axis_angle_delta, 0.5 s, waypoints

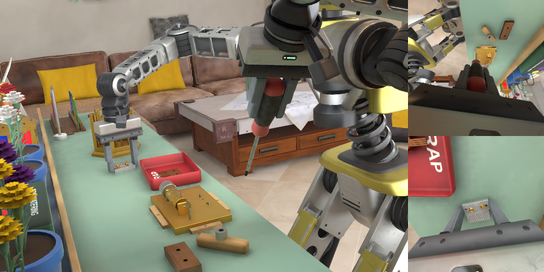R 440 -341 14, 1 0 -100, 99 15 1, 55. L 328 225 241, -1 -53 -85, 97 -21 13, 29. Base. Camera 648 797 388, -35 -90 -27, -92 38 -9

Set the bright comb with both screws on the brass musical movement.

right position: -0.3 0.9 3.5; rotation: 0.00 0.00 1.00 7.1; gripper: 4.7
left position: 0.0 0.0 0.1; rotation: 0.86 0.12 -0.49 0.8; gripper: 1.9
base: 0.0 0.0 0.0
